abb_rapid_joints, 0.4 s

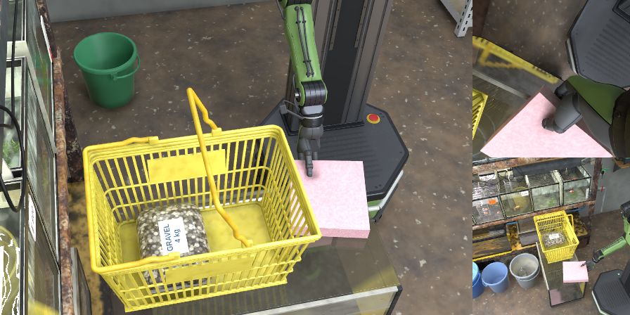R joints -22 3 82 -31 -171, 333 -217 513, 91 -10 -40, -40 8 -91, 23, tips 16 26 124, 21 64 125, 4 64 124, -13 66 122. Torso joints 639. Camera 1329 -681 1799, -64 16 -75, 21 98 3
MoveAbsJ [-22.2,3.0,81.8,-30.5,-170.7], vmax, fine, tool0;
g_MoveTo 23.1;
Set_thumb [16.1,25.8,124.4];
Set_index [20.8,63.5,124.7];
Set_middle [4.2,64.4,124.5];
Set_ring [-12.8,66.0,121.7];
Set_torso [638.6];

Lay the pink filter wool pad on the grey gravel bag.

MoveAbsJ [-22.1,3.1,84.3,-31.3,-170.5], vmax, fine, tool0;
g_MoveTo 7.5;
Set_thumb [17.1,44.5,119.4];
Set_index [20.8,54.0,122.7];
Set_middle [4.3,61.5,123.4];
Set_ring [-12.3,62.7,121.2];
